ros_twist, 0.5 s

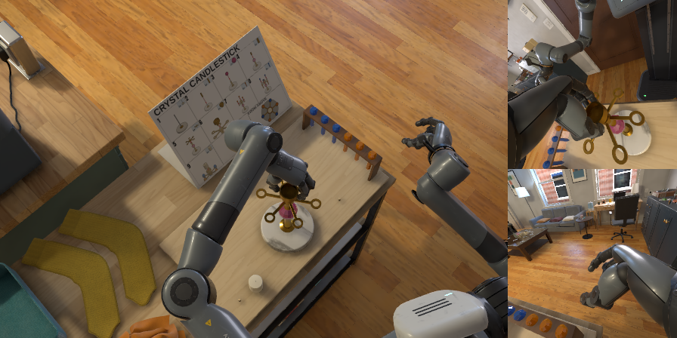R 537 -425 1015, 67 18 -72, 26 -97 0, 29, tips 17 15 124, 26 78 125, 6 43 74, -13 41 66. L 539 -36 1065, 1 -1 -100, 65 76 0, 44, tips 17 -16 123, 26 -76 125, 6 -76 125, -14 -43 56. Camera 68 270 2229, 43 -20 -88, -48 -88 -4

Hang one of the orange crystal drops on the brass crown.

right_twist: {linear: {x: 0.000, y: 0.000, z: 0.000}, angular: {x: 0.00, y: 0.00, z: 0.00}}
right_gripper: {position: 0.029}
right_thumb: {thumb_x: 0.000, thumb_y: 0.000, thumb_z: 0.000}
right_index: {index_x: 0.000, index_y: 0.000, index_z: 0.000}
right_middle: {middle_x: 0.000, middle_y: 0.000, middle_z: 0.000}
right_ring: {ring_x: 0.000, ring_y: 0.000, ring_z: 0.000}
left_twist: {linear: {x: 0.001, y: -0.002, z: -0.001}, angular: {x: 0.00, y: 0.03, z: 1.83}}
left_gripper: {position: 0.050}
left_thumb: {thumb_x: 0.000, thumb_y: 0.006, thumb_z: 0.000}
left_index: {index_x: 0.001, index_y: -0.005, index_z: 0.000}
left_middle: {middle_x: 0.000, middle_y: -0.006, middle_z: 0.000}
left_ring: {ring_x: 0.000, ring_y: 0.002, ring_z: 0.006}
